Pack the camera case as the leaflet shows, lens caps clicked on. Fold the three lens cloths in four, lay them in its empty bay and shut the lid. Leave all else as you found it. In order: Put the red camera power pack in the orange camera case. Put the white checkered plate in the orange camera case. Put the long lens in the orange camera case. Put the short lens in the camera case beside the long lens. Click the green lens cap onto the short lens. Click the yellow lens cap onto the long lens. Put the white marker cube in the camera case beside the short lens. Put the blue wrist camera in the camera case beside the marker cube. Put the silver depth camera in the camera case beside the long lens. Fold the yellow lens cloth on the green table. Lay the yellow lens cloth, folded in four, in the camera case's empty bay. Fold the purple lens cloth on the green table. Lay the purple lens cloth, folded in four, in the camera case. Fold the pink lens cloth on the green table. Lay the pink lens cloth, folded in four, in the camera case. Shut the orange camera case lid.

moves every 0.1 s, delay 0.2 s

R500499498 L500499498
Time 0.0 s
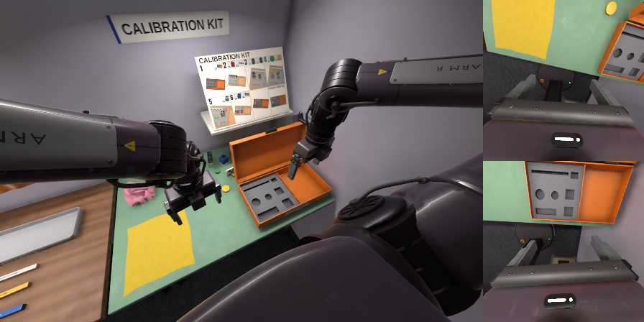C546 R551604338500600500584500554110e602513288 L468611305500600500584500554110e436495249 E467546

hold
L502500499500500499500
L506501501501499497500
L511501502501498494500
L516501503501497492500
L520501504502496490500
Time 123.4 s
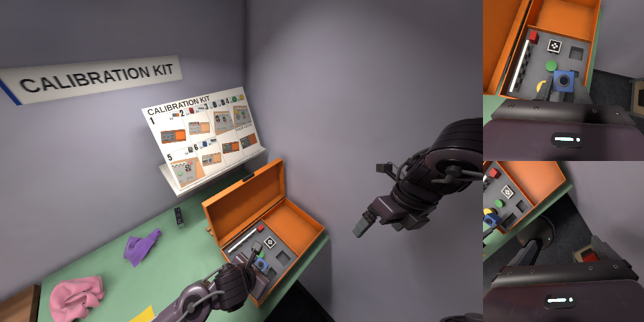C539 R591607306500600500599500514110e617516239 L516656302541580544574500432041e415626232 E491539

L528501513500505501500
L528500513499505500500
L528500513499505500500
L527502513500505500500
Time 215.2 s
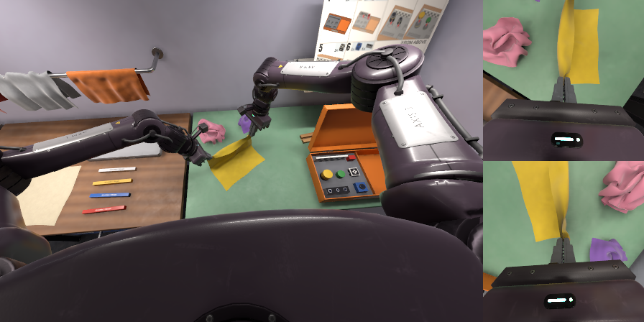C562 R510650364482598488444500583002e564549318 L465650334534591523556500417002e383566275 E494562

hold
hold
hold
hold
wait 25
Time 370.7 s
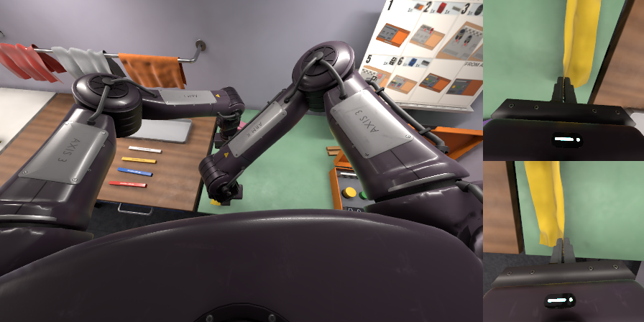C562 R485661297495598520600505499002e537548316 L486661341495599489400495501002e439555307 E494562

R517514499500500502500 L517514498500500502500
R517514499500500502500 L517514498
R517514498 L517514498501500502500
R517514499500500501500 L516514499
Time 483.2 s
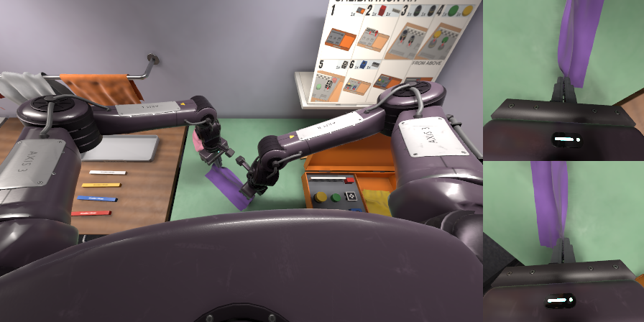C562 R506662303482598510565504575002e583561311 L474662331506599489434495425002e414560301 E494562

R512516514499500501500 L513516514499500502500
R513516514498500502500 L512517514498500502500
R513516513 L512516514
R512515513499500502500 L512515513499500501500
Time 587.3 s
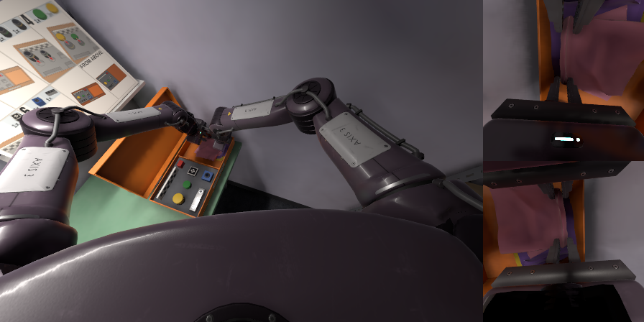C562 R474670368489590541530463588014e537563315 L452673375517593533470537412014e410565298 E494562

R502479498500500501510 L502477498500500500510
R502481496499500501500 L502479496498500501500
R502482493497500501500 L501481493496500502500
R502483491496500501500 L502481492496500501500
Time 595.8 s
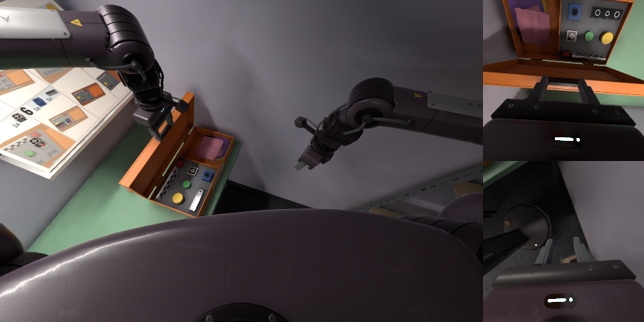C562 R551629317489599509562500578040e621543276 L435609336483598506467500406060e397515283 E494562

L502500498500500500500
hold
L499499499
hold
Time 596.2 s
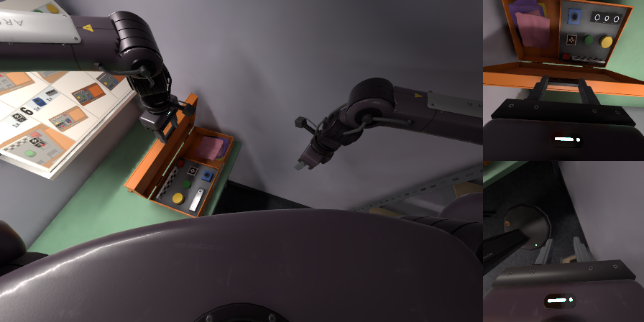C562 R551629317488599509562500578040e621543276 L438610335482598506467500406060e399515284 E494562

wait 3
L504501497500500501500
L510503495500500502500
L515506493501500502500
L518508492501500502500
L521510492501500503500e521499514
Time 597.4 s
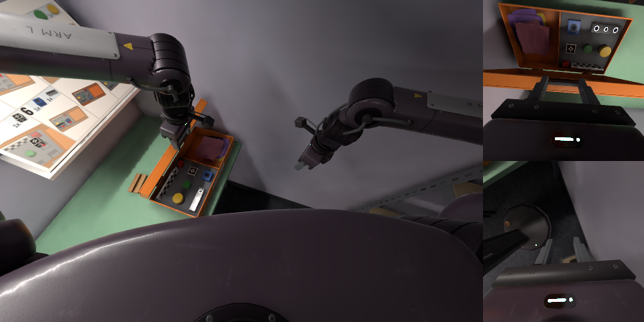C562 R551629317489599509562500578040e621543276 L448616331476597508467500406060e409514291 E494562

L519516492500500502500e524510514
L518517492501500503500
L517519493501501503500
L516520493501500503500
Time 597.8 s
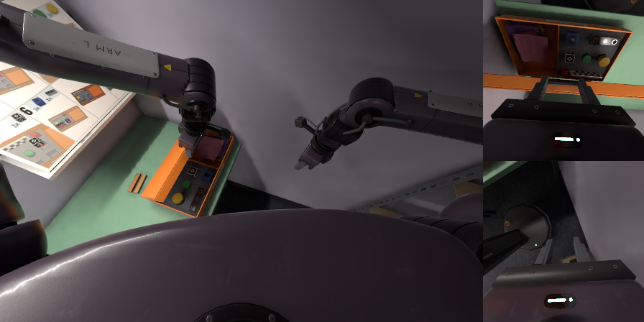C562 R551629317488599509562500578040e621543276 L457623328472595510467500406060e420516297 E494562

L514521493501500503500
L513522494501501503500
L512522494501501503500
L511523495501500503500
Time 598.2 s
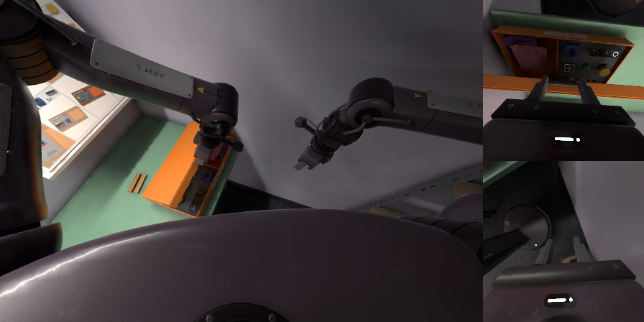C562 R551629317488599509562500578040e621543276 L465632325467594511467500406060e431522302 E494562

L510524495501500502500
L508522496501501502500
L506521496500501503500
L504519497e521514501
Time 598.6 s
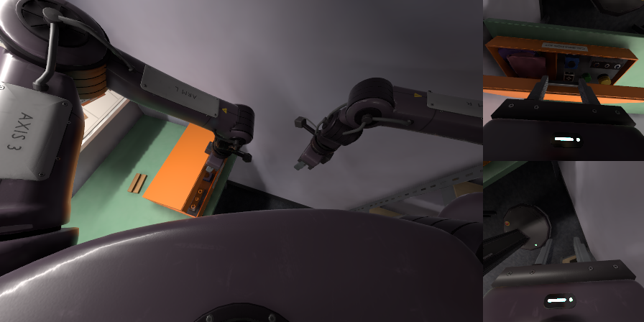C562 R551629317488599509562500578040e621543276 L470644323462592513467500406060e443533306 E494562

L503517497501500502500e515514501
L502514498e511515501
L501513498501501501500e507516501
L501510498500501501500
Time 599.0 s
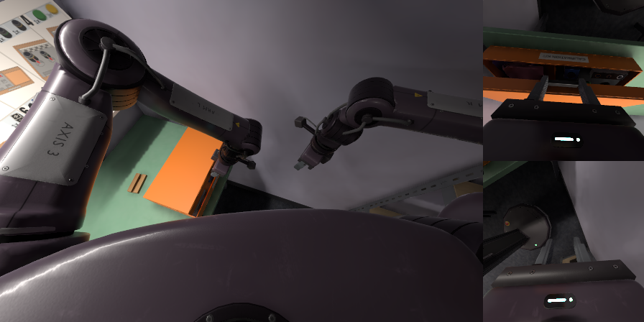C562 R551629317488599509562500578040e621543276 L472652322459590514467499406060e449538306 E494562

L500508498500500501500
L500507498
L500506498500501501500
hold
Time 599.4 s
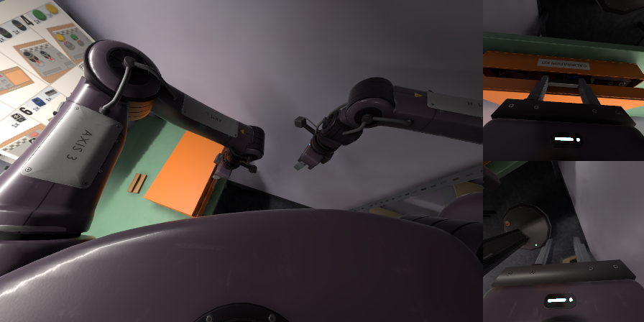C562 R551629317488599509562500578040e621543276 L473657322457589515467500406060e451543307 E494562

L499500499
L499499499500500500500
hold
hold
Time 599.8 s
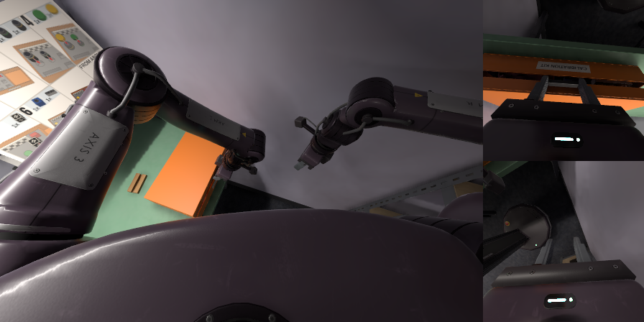C562 R551629317488599509562500578040e621543276 L474659322456589515467499406060e453545307 E494562

hold
hold
L498499499
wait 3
L498501499
L498502499
L498503499501500501500
L498503499
L498503499
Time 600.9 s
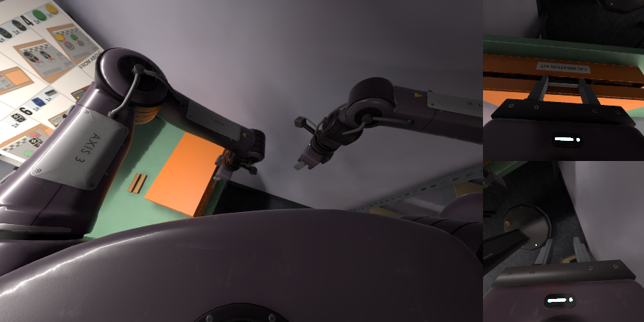C562 R550629317488599509562500578040e620543276 L473659322456589515467499406060e453545307 E494562

L498503499
L498504499501501501500
L498504499
L498504499
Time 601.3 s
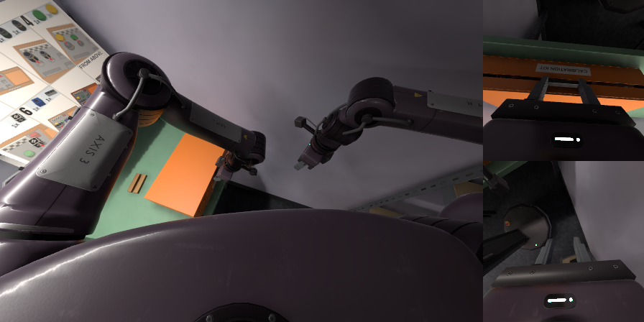C562 R550629317488599509562500578040e620543276 L473661322456588515467500406060e453547306 E494562

L498504499
L498503499501500501500
L498503499
L498504499
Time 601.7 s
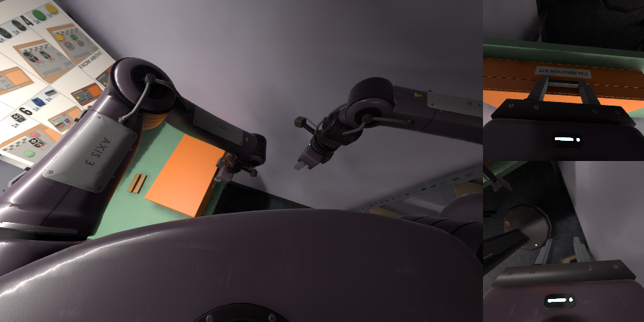C562 R550629317488599509562500578040e620543276 L473663322455588516466500406060e455548306 E494562

L499499499
hold
hold
hold
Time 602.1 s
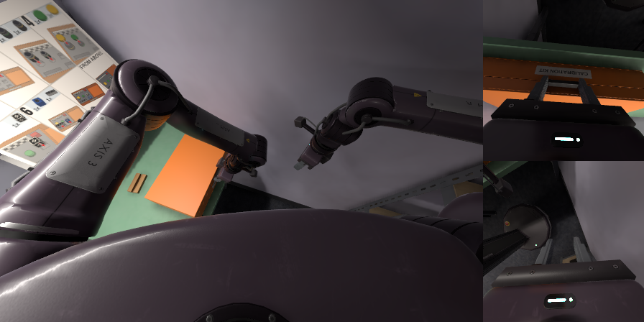C562 R550629317488599509562500578040e620543277 L473663322454587517467500406060e455549306 E494562

hold
hold
L499500499500500500492
L499502499
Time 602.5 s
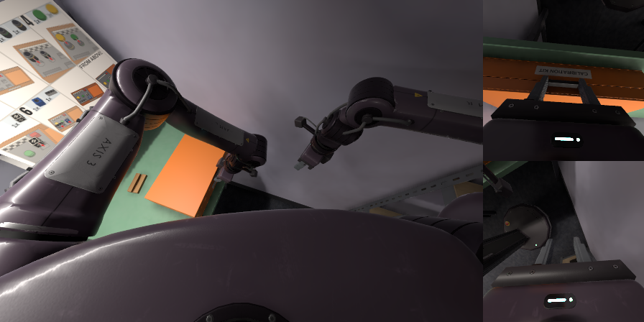C562 R551629317488599509562500578040e621543276 L474663322454587516467500406060e455549306 E494562

L499504499
L499506499
hold
L499505499
hold
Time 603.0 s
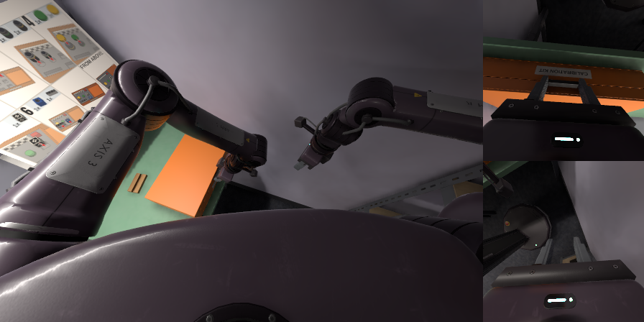C562 R550629317488599509562500578040e620543277 L474663323454587516467500406060e456549307 E494562

hold
L499504499
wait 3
L499499499500500500500
hold
hold
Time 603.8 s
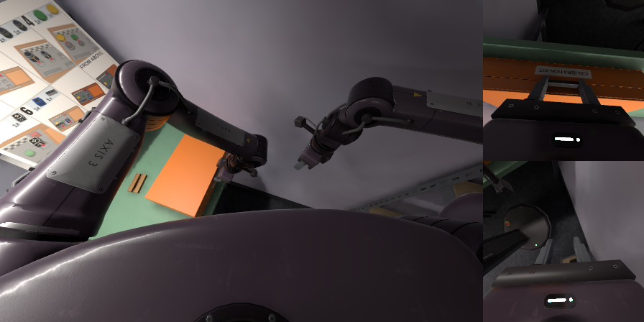C562 R550629317488599509562500578040e620543277 L474663322454587517467500406060e456549307 E494562

hold
L499500499500500500518
hold
hold
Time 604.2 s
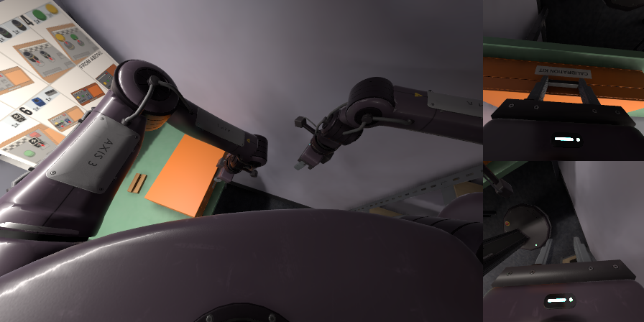C562 R551629317488599509562500578040e621543276 L474663322454587517467500406060e456549306 E494562

hold
hold
hold
L499499499
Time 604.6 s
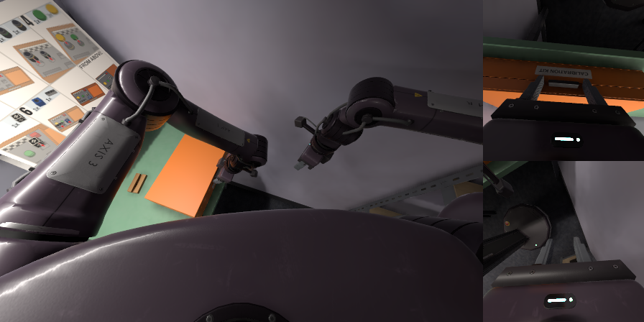C562 R551629317488599509562500578040e621543276 L474663322454587516467500406078e456549306 E494562

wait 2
L504490497500500499503
L509480496500500499503
L511474495500500500503
L509473493500500499500
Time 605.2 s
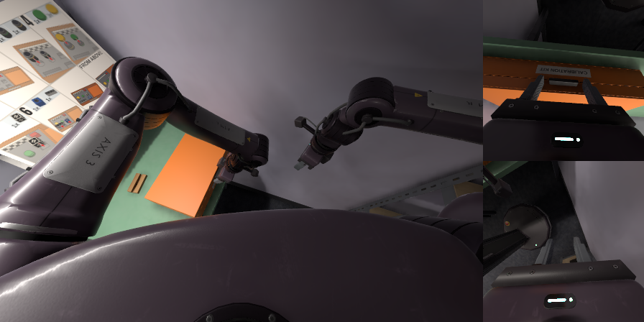C562 R551629317488599509562500578040e621543276 L475660321454587516467500406078e456548306 E494562

L494474490500496496500e486472500
L478475487499493492500e466466500
L470476486498491490500e449471499
L469477485498491490500e444476495
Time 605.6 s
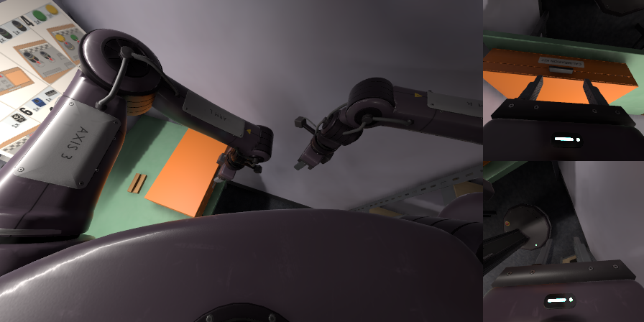C562 R550629317488599509562500578040e620543276 L475649319457589515470502405081e453539306 E494562

L471477485498491490500e444478490
L472476485498491490500
L472476485498491490500
L472476485498491490500
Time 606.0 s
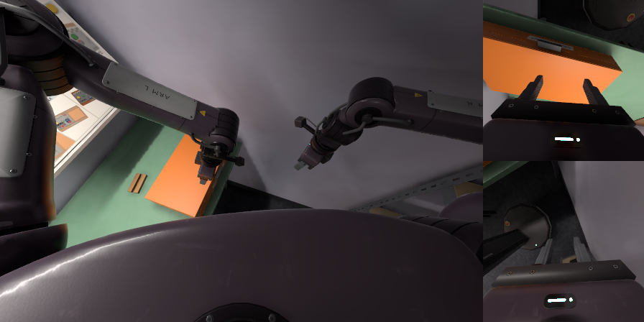C562 R551629317488599509562500579040e621543276 L463639312470595507483503401081e430527303 E494562

L472476485498491490500
L471476485499491490500
L470476485499491490500
L473478486498492491500
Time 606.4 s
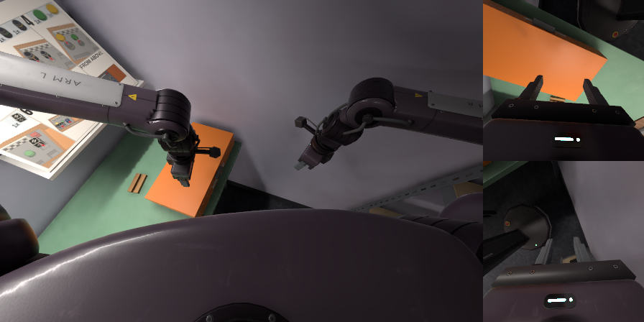C562 R551629317488599509562500578040e621543276 L451628306485599502497502400081e404521291 E494562

L484487491498495494500
L495496497
hold
L501499500500500501500
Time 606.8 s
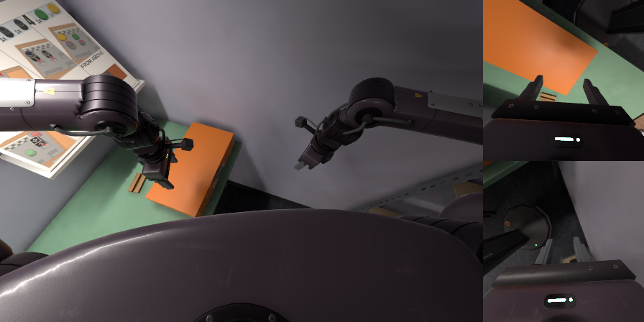C562 R551629317489599509562500578040e622543277 L443621302497600500507500400081e385521274 E494562

hold
hold
hold
L500500499
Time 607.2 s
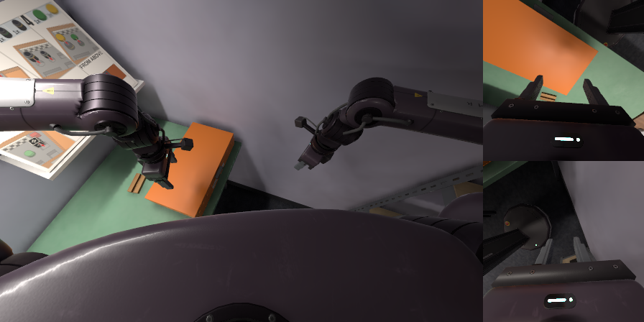C562 R551629317488599509562500578040e621543276 L442621302496600499507500400081e384521273 E494562

hold
hold
hold
hold
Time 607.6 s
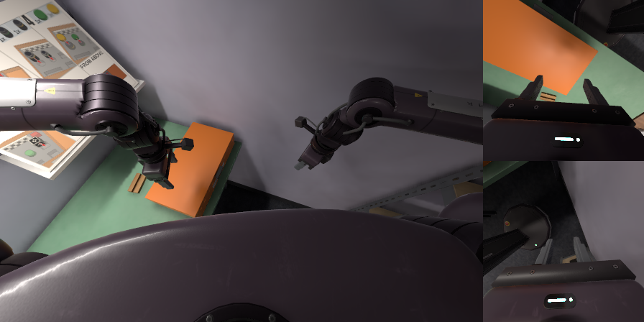C562 R551629317489599509562500578040e621543276 L442621302496600499507500400081e385521273 E494562

hold
hold
hold
hold
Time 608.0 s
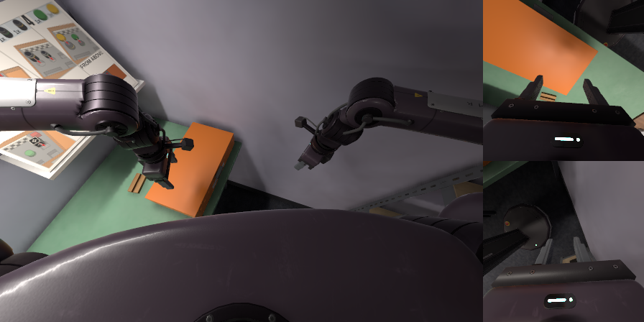C562 R551629317489599509562500578040e621543276 L442621302496600499507500400081e385521273 E494562

hold
hold
hold
